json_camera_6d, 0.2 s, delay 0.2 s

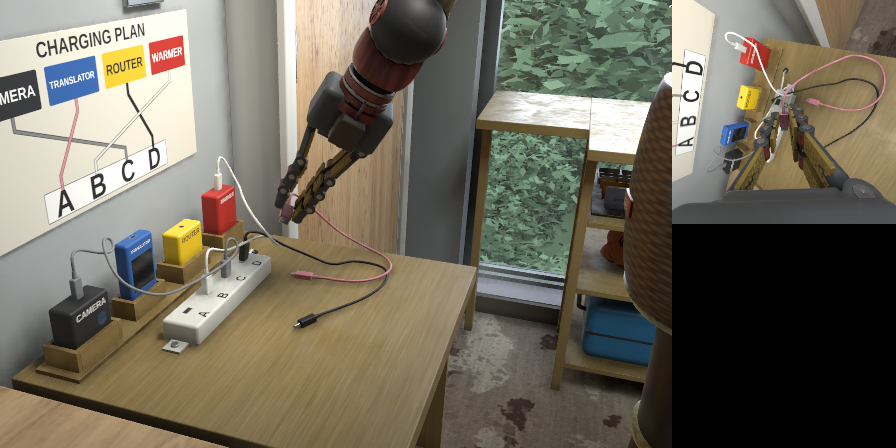R -56 -34 903, -49 66 57, 87 42 25, 15. Base. Camera 457, 1 -92 -39
{"arm": {"position": [-0.056, -0.034, 0.903], "rotation": [0.073, -0.616, 0.784, 0.871, 0.423, 0.252], "gripper": 0.015}, "base": [0.000, 0.000, 0.000]}

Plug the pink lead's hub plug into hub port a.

{"arm": {"position": [-0.087, -0.004, 0.865], "rotation": [-0.289, -0.812, 0.507, 0.697, 0.185, 0.693], "gripper": 0.000}, "base": [0.000, 0.000, 0.000]}
